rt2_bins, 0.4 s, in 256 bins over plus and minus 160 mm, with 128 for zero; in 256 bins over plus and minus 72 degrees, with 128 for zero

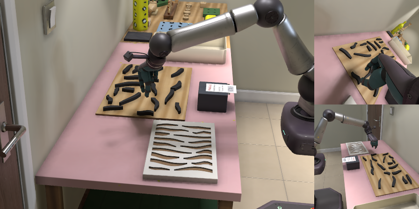R 656 52 103, 0 0 -100, 45 -89 0, 14, tips 15 26 124, 15 67 125, 6 44 74, -10 40 66, -21 39 59. Base. Camera 428 1575 774, 11 -90 -42, -99 -13 2

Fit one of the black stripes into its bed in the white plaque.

0 128 128 108 128 128 128 217 128 128 128 128 128 128 128 128 128 128 128 128 128 128 128 128 128 128
